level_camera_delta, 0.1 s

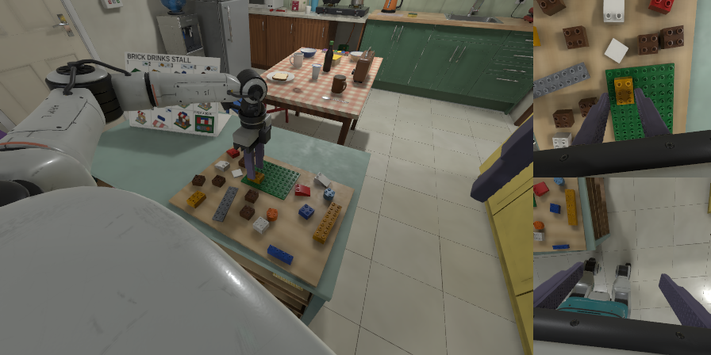R 256 141 84, 0 100 0, 75 0 -66, 128. L -35 449 477, 0 100 0, 45 0 89, 43. Base. Head 41 45. Camera 512, 0 71 70, 100 0 0

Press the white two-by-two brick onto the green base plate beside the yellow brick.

R500500500 L503500472500474500500 B500500500
